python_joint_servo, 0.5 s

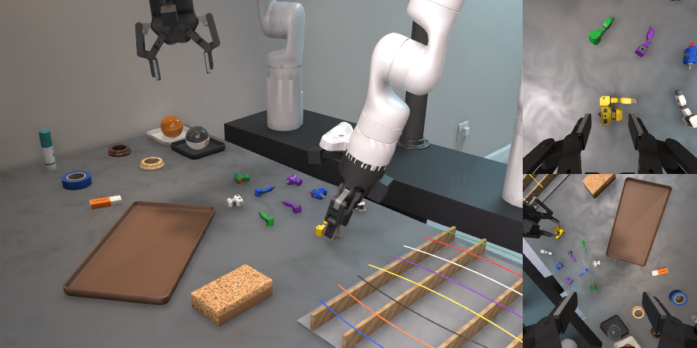R joints 20 27 7 79 -12 73 39, 530 -148 1010, -1 15 -99, 76 -64 -11, 85. L joints 4 40 -17 124 -30 10 -90, 423 139 764, 7 -30 -95, -97 -24 1, 52. Camera 1137 660 1248, -64 -65 -41, -70 71 -1
right.servo_j([0.351, 0.466, 0.119, 1.381, -0.213, 1.276, 0.681])
right.gripper.move(0.085)
left.servo_j([0.065, 0.692, -0.290, 2.160, -0.530, 0.180, -1.579])
left.gripper.move(0.052)

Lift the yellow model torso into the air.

left.servo_j([0.063, 0.709, -0.300, 2.160, -0.534, 0.159, -1.573])
left.gripper.move(0.012)
